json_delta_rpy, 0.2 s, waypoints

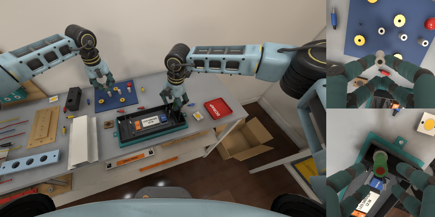R 481 -43 898, -1 1 -100, -67 -74 0, 43, tips 19 -30 131, 19 30 131, -19 24 131, -19 -24 130. L 555 262 922, 1 0 -100, 52 -85 0, 8, tips 18 11 130, 19 -13 130, -19 -4 130, -19 7 130. Base. Head 0 55. Camera 127 1 1366, 57 0 -82, 0 -100 0

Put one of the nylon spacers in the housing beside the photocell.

{"right": {"position": {"x": -1.3, "y": -7.3, "z": 35.9}, "rotation": {"roll": -0.1, "pitch": 0.1, "yaw": -5.3}, "grip": 0.43, "thumb": {"thumb_x": 0.0, "thumb_y": -2.7, "thumb_z": -0.1}, "index": {"index_x": 0.0, "index_y": 2.1, "index_z": -0.3}, "middle": {"middle_x": 0.0, "middle_y": 6.9, "middle_z": 0.4}, "ring": {"ring_x": 0.0, "ring_y": -6.6, "ring_z": 0.4}}, "left": {"position": {"x": -20.8, "y": -71.7, "z": 20.0}, "rotation": {"roll": -0.2, "pitch": 0.5, "yaw": -19.8}, "grip": 0.00, "thumb": {"thumb_x": 0.0, "thumb_y": -6.4, "thumb_z": -2.5}, "index": {"index_x": 0.0, "index_y": 11.9, "index_z": -4.6}, "middle": {"middle_x": 0.0, "middle_y": 12.0, "middle_z": -6.3}, "ring": {"ring_x": 0.0, "ring_y": -11.4, "ring_z": -5.4}}, "base": {"forward": 0.1, "left": 0.1, "turn_left": 0.0}}
